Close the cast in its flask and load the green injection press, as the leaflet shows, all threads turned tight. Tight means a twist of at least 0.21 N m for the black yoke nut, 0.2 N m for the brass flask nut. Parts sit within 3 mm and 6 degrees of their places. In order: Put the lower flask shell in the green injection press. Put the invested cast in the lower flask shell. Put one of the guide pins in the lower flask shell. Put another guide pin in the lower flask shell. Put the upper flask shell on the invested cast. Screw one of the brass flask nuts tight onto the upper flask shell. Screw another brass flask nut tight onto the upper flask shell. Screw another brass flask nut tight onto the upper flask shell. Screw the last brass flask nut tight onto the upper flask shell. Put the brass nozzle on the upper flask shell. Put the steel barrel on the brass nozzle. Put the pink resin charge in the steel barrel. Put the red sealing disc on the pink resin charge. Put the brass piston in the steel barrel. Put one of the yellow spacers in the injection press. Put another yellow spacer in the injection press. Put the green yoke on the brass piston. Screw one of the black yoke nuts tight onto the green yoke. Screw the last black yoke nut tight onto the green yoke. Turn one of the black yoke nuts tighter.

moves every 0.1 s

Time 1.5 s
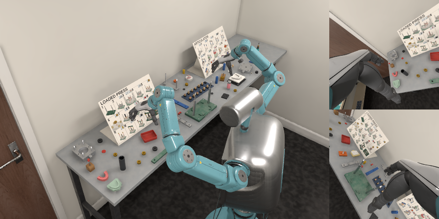C540 R587763652500600500406500535096t515488623i521606624m504606625e662760626 L474740514500600500594500465096t515512623i521394624m504394625e514729446

hold
R500501500 L500501500
Re503496499 Le500498498
Re506492497 L499501500e500494496
Re508488496 Le500491495
Re509487496 Le500491494
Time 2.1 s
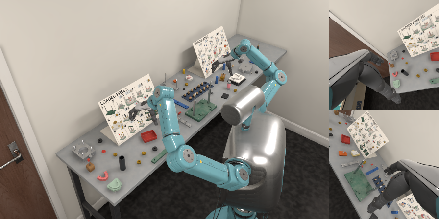C540 R587763652500600500406500535096t515488623i521606624m504606625e664757625 L473740514500600500594500465096t515512623i521394624m504394625e514727444

Re509486496 Le500490494
Re508486496 L500501500e501490495
R500500500e507488497 L500500500e501492496
R500499500e505492498 L500500500e501494497
Re502495499 L500499500
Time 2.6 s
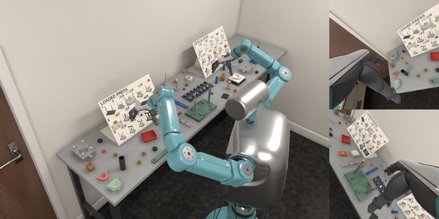C540 R587763652500600500406500535096t515488623i521606624m504606625e668751623 L473740514500600500594500465096t515512623i521394624m504394625e515723442

hold
R500500500
hold
hold
R492501495 L498507497500495500500
R483503489 L495516493500489500500
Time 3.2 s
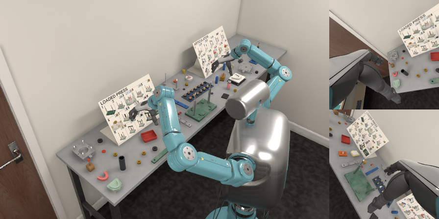C540 R586763651500600500406500535096t515488623i521606624m504606625e668750624 L473741514500600500595500468096t515512623i521394624m504394625e514723441

R470506480 L491528487500482500500
R461508474 L489538482500476500500
R456509471 L488543480500473500500
R455509470 L487544479500471500500
R454509470 L487544479500471500500e494512499
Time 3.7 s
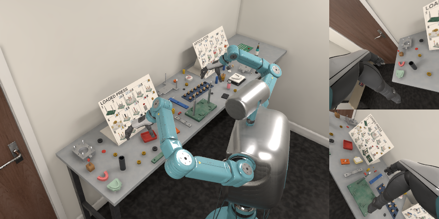C540 R567767638500600500406500535096t515488623i521606624m504606625e653752633 L468760505500600500600500510096t515512623i521394624m504394625e512729438

R455509470 L487545479500471500500e494512501
R459508473 L487545479500471500500
R464507476 L487545479500471500500
R473504482e459512505 L487545479500471500500
R483503488e477506502 L487545480500471500500
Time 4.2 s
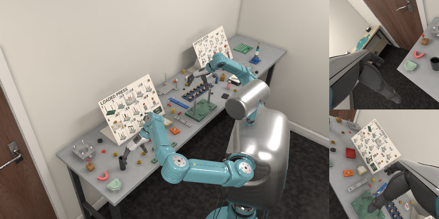C540 R547771625500600500406500535096t515488623i521606624m504606625e623764642 L461784494500600500581500559096t515512623i521394624m504394625e508737440

R493501495 L488544480499471500500
R498501499500499500500 L488543480499471500500e494516511
L489539482500474501500e495511513
L490533485500478501500e496512511
L493524488500485500500e497512506
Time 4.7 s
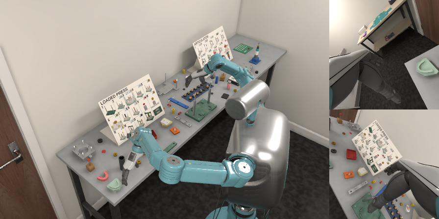C540 R545771623500600500406500534096t515488623i521606624m504606625e620765642 L455805484500600500544500590096t515512623i521394624m504394625e504746446

L496516492500490500500
hold
L500502499
L500500500500500500500
hold
hold
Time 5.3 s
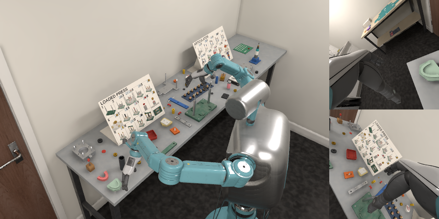C540 R545771623500600500406500534096t515488623i521606624m504606625e621765642 L454810482500600500535500594096t515512623i521394624m504394625e504749447

B502501498
B510503494
B520507488
B531510481
B540513475
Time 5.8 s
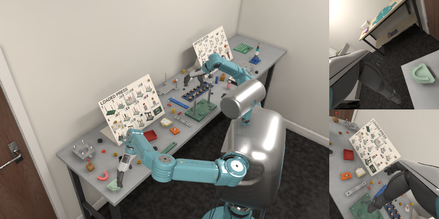C540 R541771626500600500407500537096t515488623i521606624m504606625e617765642 L445810488500600500539500592096t515512623i521394624m504394625e493749451

B548515470
B554517466
B559518463
B562519462
B563519461
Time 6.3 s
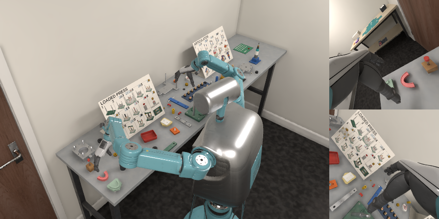C540 R526771637500600500413500549096t515488623i521606624m504606625e604765644 L413810513500600500550500586096t515512623i521394624m504394625e456749470

B562519461
B559518463
B555517466
B549515470
B541512474
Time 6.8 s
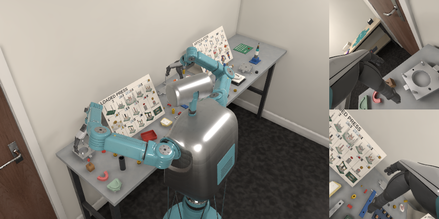C540 R512771652500600500420500560096t515488623i521606624m504606625e590765647 L383810544500600500562500579096t515512623i521394624m504394625e420749495

B531510480
B521507486
L501499499 B511504493
hold
hold
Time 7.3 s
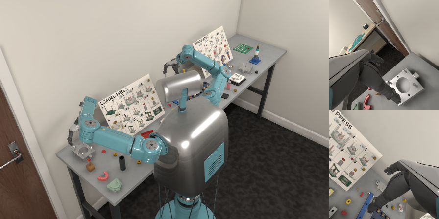C540 R508771657500600500423500564096t515488623i521606624m504606625e586765648 L374810555500600500565500576096t515512623i521394624m504394625e409749505

hold
hold
hold
hold
hold
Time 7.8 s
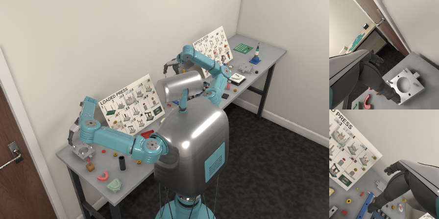C540 R508771656500600500423500564096t515488623i521606624m504606625e586765648 L374810555500600500565500576096t515512623i521394624m504394625e409749505

L501507502
L502514503500501500500
L503519503
L503520503
L502517502
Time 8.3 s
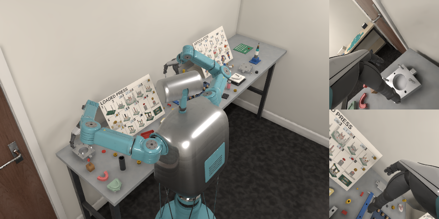C540 R508771656500600500423500564096t515488623i521606624m504606625e586765648 L375818556500600500566500575096t515512623i521394624m504394625e409752506

L500512501
L500506500
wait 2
L500500500
hold
L500506500
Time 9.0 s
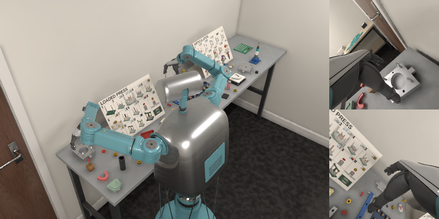C540 R508771657500600500423500564096t515488623i521606624m504606625e586765648 L375820556500600500566500575096t515512623i521394624m504394625e409754507

L500516500
L500528500
L500536500e501517507
L500536500e502515507
L500527500e501514506
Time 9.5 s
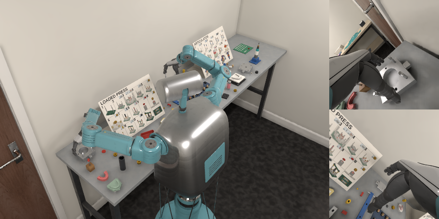C540 R508771657500600500423500564096t515488623i521606624m504606625e586765648 L375834556500600500566500575096t515512623i521394624m504394625e409761509

L500517500e501509503
L500511500
L500505500
hold
hold
L500500500t500496501i500505501m500505500
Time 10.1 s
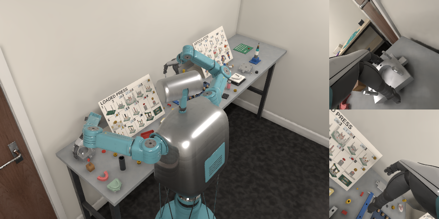C540 R508771657500600500423500564096t515488623i521606624m504606625e586765648 L375840556500600500566500575096t515512623i521394624m504394625e409764510

hold
Li500505501m500505500
Lt500494500i500501500m500505500
Lt500494500m500505500
Lt500494500m500501500
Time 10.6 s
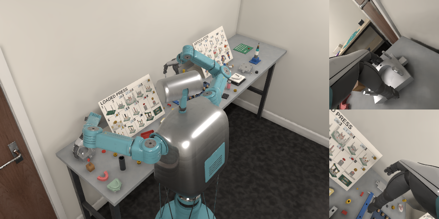C540 R508771656500600500423500564096t515488623i521606624m504606625e586765648 L375840556500600500566500575090t516505624i521398625m504400625e409764510

Lt500486502i500512502m500505500
Lt501469502i499523503m500512501
Lt502456498i499532502m500517500
hold
Lt502455496m500517499
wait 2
L500493500500502500500
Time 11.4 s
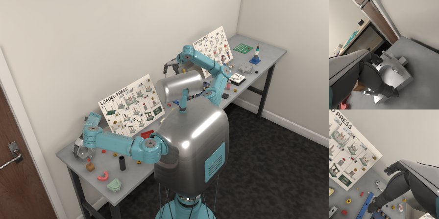C540 R508771656500600500423500564096t515488623i521606624m504606625e586765648 L375840556500600500566500575086t516502625i521401626m504401625e409764510

L501484501500504500500
L504470502500512500500
L509456504500520500500
L515451506500525500500
L520452509500527500500e499469480
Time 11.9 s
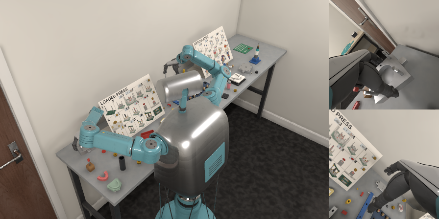C540 R508771656500600500423500564096t515488623i521606624m504606625e586765648 L379824558500600500583500555086t516502625i521401626m504401625e408754502

L525455510499528500500e501471483
L528456511500528500500e502474484
L530458512500528500500e503478485
L531459513500528499500e504478486
L532461514500528499500e505479489
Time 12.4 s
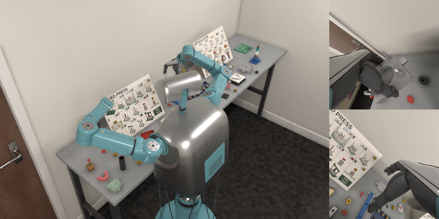C540 R508771656500600500423500564096t515488623i521606624m504606625e586765648 L394802564500600500600500507086t516502625i521401626m504401625e409741494

L533462514500528500500e505481490
L535463514500528500500t501456496e505484493
L536464514500528499500e505486494
L536466515500528499500e506486498
L535469515500527500500e506487500
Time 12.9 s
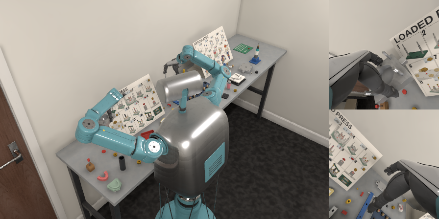C540 R508771657500600500423500564096t515488623i521606624m504606625e586765648 L412784571500600500590500457086t516502625i521401626m504401625e411733490

L531478513500522500500e504491502
L524487510500516500500e502496504
L513494505500509500500e501498502
Le500499499
hold
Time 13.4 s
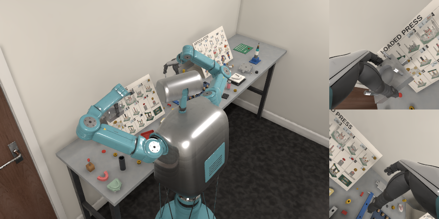C540 R508771657500600500423500564096t515488623i521606624m504606625e586765648 L422779575499600499576500435086t516502625i521401626m504401625e413730491

L500498500
hold
B499498500
B498494500
B496488500
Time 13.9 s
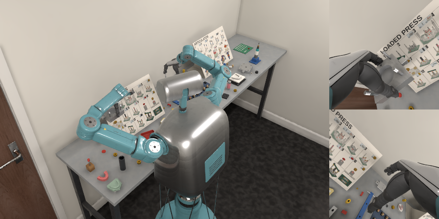C540 R509771657500600500423500564096t515488623i521606624m504606625e587765649 L423779576500600499576500436086t515502625i521401626m504401625e414730492

B493481500
B490475500
B489469500
B487463500
L501498501 B485457500
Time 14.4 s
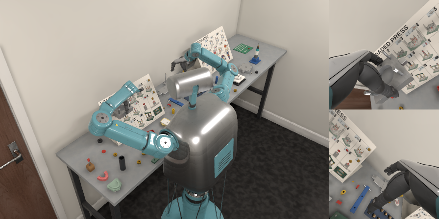C540 R522771665500600500423500564096t515488623i521606624m504606625e600765657 L436779584500600500576500436086t515502625i521401626m504401625e427730500

B483453500
B482449500
B480445501
B479441501
B478438500
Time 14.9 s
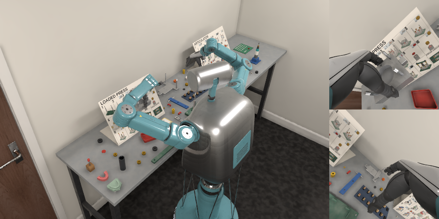C540 R549771680500600500423500564096t515488623i521606624m504606625e627765672 L463779599500600499577500436086t515502625i521401626m504401625e454730515

B477435500
B477434500
Lt500456496 B477433500
B476433500
B476433500
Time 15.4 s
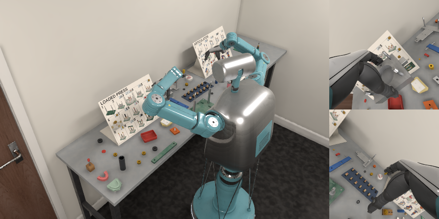C540 R582771700500600500423500564096t515488623i521606624m504606625e660765692 L496779619500600499577500436086t514502625i521401626m504401625e487730535

B476433500
B477435501
B478437501
B479440500
B479443500
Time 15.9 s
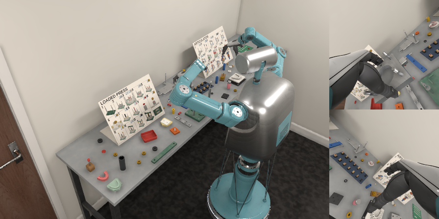C540 R615771719500600500423500564096t515488623i521606624m504606625e693765711 L529779638499600499577500436086t514502625i521401626m504401625e520730554

B481446500
B482450500
Lt503456497i499530501 B484455500
B486461500
B488466500
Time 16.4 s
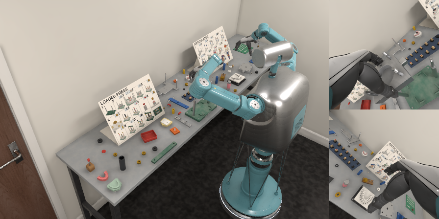C540 R639771733500600500423500564096t515488623i521606624m504606625e717765725 L553779652499600499577500436086t515502625i521402626m504401625e544730568

B490472500
B492478500
B494484500
B497490500
hold
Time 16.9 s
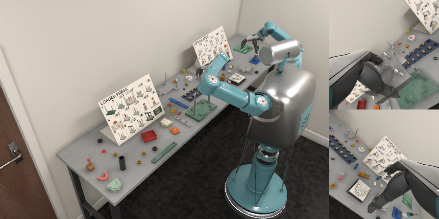C540 R650771739500600500423500564096t515488623i521606624m504606625e727765731 L564779658499600499577500436086t515502625i521402626m504401625e554730574

hold
hold
hold
hold
hold
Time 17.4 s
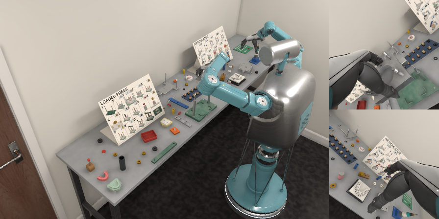C540 R649771739500600500423500564096t515488623i521606624m504606625e727765731 L563779658499600499577500436086t515502625i521402626m504401625e554730574

hold
L494503504
L486510510
L477522516
L473531517
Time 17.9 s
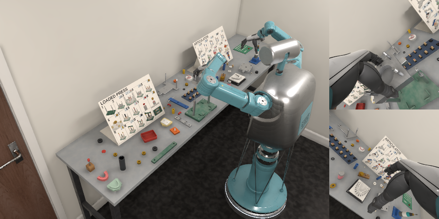C540 R649771739500600500423500564096t515488623i521606624m504606625e727765731 L558784662500600499577500436086t515503625i521402626m504401625e553734576

L480542509
L492548498501501500500e492524498
L506550488e494522494
L515548482e494520492
L520546481e495520495
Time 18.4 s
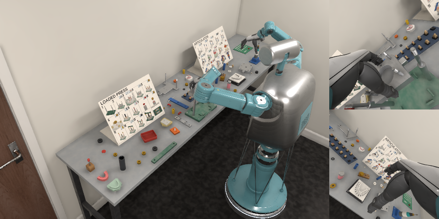C540 R649771739500600500423500564096t515488623i521606624m504606625e727765731 L555809660500600500576500435086t515503625i521402626m504401625e549746576

L520544482e496522498
L513540488e497522502
L505534495e498518504
L501523500
L500513501
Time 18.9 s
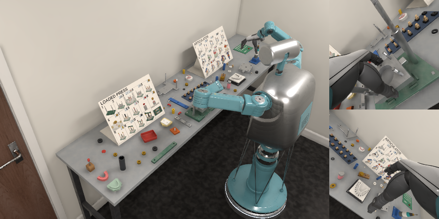C540 R649771739500600500423500564096t515488623i521606624m504606625e727765731 L561829655500600500576500435086t515503625i521402626m504401625e548757577

L501505500t503456497
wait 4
L500497500
hold
L500497500
L500497500
hold
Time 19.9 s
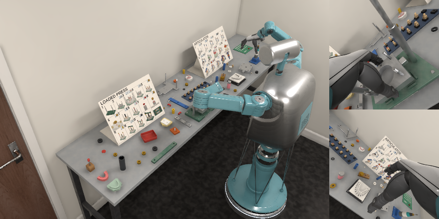C540 R649771739500600500423500564096t515488623i521606624m504606625e727765731 L561831655500600500576500435086t515503625i521402626m504402625e548758578

hold
L500498500
L500499501500501500500
L500501501500502500500
L500502501
L500502500
L500502500
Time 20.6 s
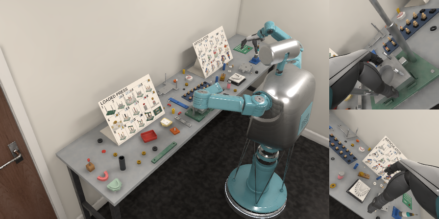C540 R649771739500600500423500564096t515488623i521606624m504606625e727765731 L561832656500600500575500434086t515503625i521402626m504402625e548759578

L501503500
L501503500
L500502500
L500502500
L500502500
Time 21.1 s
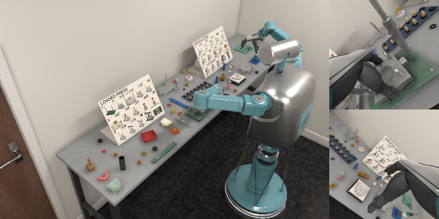C540 R649771739500600500423500564096t515488623i521606624m504606625e727765731 L561835656500600500575500434086t516503625i521402626m504402625e548760578

hold
hold
L500498500
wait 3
L500500500t500473501i500518502m500510501
Lt500495501i500503501m500502500
Lt500501500i500499500m500499500
Lt500501500i500499500m500498500
Lt500501500i500499500m500498500
Lt500501500i500498500m500497500
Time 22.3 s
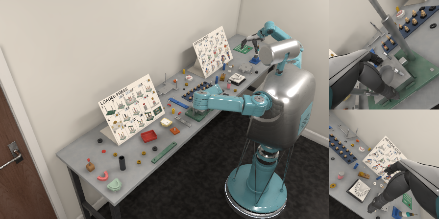C540 R649771739500600500423500564096t515488623i521606624m504606625e727765731 L561835656500600500575500434092t515506624i521399625m504400626e548761578

Lt500505499i500496499m500494500
Lt500505499i500496499
hold
hold
hold
hold
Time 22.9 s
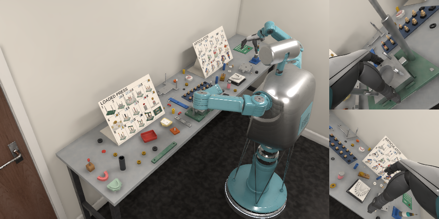C540 R649771739500600500423500564096t515488623i521606624m504606625e727765731 L561835656500600500575500434096t515512623i521394624m504394626e548761578

L500496500
L500487500
L498476503500499500500t500496501i500504501m500504500
L491464509500496500500t500491501i500510501m500510499
L485456518500493500500t500488501i500512501m500511500e504473509
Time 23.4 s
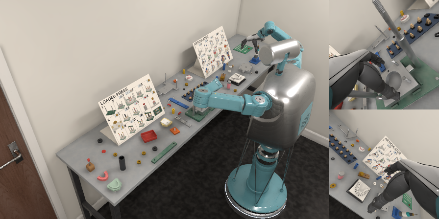C540 R649771739500600500423500564096t515488623i521606624m504606625e727765731 L558823658500600500578500437089t516505624i521402625m504401625e548756578

L481456526500492500500t500488500i500511500m500512500
L481462535500492500500t500492501i500504501m500503501
L482472542500492500500t499499500i500501500m500501500
L484482548500491500500t500499500m501500500
L490493553500491500500t500484499i500510500m500506499
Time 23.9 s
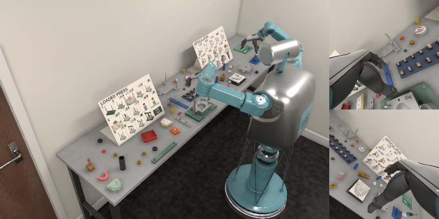C540 R649771739500600500423500564096t515488623i521606624m504606625e727765731 L549808679501600500586499450073t515496625i521409626m504407625e553748593

L498502552501492501500t500501500i500499500m500501500e523505552
L508507546501493501500t500497500i500502500m500502500e526506549
L514508534501494501500t500507499i500498499
L516503519501495501500
L513500507t500503500i500499500
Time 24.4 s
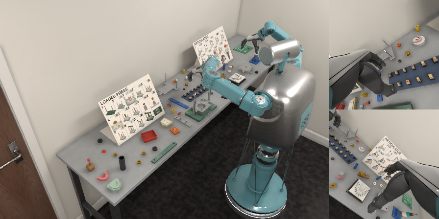C540 R649771739500600500423500564096t515488623i521606624m504606625e727765731 L554810697500600500592500460069t515495624i521411625m504410625e564751614

L506499501
L502500500500500500500
L500500500
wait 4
L500501500
hold
